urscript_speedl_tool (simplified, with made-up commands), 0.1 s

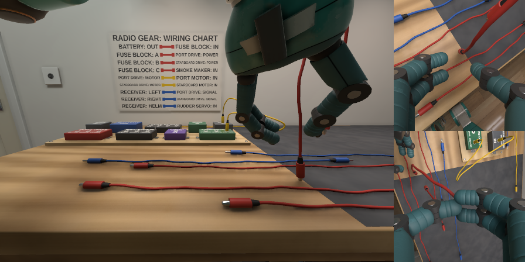R 190 -170 228, -14 91 40, 11 -39 92, 0, tips 0 -6 129, 12 3 130, -12 4 131. L 122 33 168, 47 82 32, 78 -22 -58, 26, tips 0 22 146, 12 -21 147, -12 -21 146. Base. Head 0 13. Camera 126, 0 22 98, 100 0 0

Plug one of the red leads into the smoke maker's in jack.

right: speedl(in_tool([0.000, 0.000, 0.000, 0.00, 0.00, 0.00]), a=5)
right: rq_move(255)
right: set_thumb([0.000, 0.000, 0.000])
right: set_index([0.000, 0.000, 0.000])
right: set_middle([0.000, 0.000, 0.000])
left: speedl(in_tool([0.000, 0.000, 0.000, 0.00, 0.00, 0.00]), a=5)
left: rq_move(203)
left: set_thumb([0.000, 0.000, 0.000])
left: set_index([0.000, 0.000, 0.000])
left: set_middle([0.000, 0.000, 0.000])
set_base([0.000, 0.000, 0.00])
set_head([0.00, 0.00])
